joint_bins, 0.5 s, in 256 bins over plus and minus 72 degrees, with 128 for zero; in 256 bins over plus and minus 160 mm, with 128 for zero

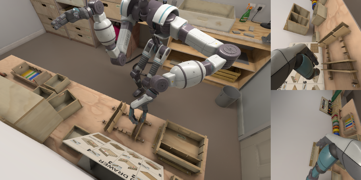R joints 70 -21 -4 132 -11 -91 96, 731 -37 538, 72 69 8, 67 -67 -32, 119, tips 21 -14 152, 30 130 154, 6 130 155. L joints 99 86 -80 112 54 -41 -7, 711 539 145, 35 46 -82, -79 61 0, 14, tips 21 -41 153, 29 -75 154, 6 -75 154. Torso joints 418. Base. Camera 982 757 849, -46 -44 -77, -71 70 3

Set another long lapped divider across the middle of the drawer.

128 128 128 128 128 128 128 255 128 128 128 128 128 128 128 128 128 127 118 131 127 157 135 85 29 128 128 128 128 128 128 128 128 128 128 128 128 128
